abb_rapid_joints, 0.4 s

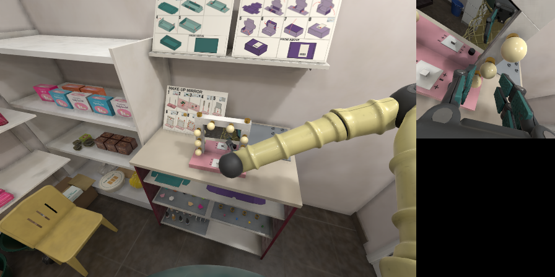R joints 109 33 55 131 38 93 106, 688 -124 135, 78 -30 -55, -14 -94 32, 49. Torso joints 677. Base. Camera 136 4 676, 78 4 -63, 5 -100 0
MoveAbsJ [109.1,32.5,55.4,131.3,38.0,93.5,105.5], vmax, fine, tool0;
g_MoveTo 48.9;
Set_torso [676.8];
Set_base [0.0,0.0,0.0];

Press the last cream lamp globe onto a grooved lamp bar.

MoveAbsJ [110.7,31.4,57.7,137.9,41.9,99.5,109.1], vmax, fine, tool0;
g_MoveTo 79.6;
